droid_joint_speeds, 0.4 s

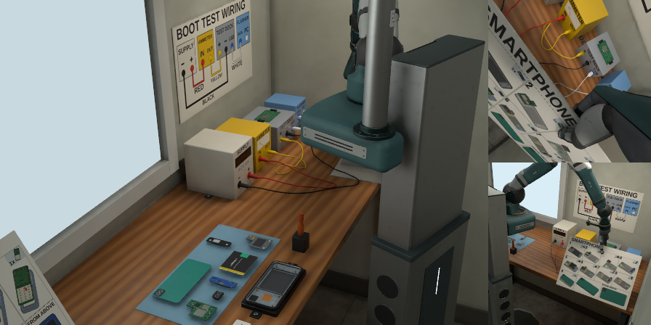R joints 49 40 105 23 -80, 373 -406 1050, -40 -44 -80, 77 32 -56, 0, tips 15 39 124, 21 51 126, 5 51 125. Torso joints 835. Base. Camera -763 1199 1755, 66 -61 -45, -69 -72 -4

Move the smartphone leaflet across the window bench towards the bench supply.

[0.19, -0.13, 0.06, 0.07, -0.20, 1.00, 0.000, 0.000, 0.000, 0.000, 0.000, 0.000, 0.000, 0.000, 0.000, 0.000, 0.000, 0.000, 0.000]
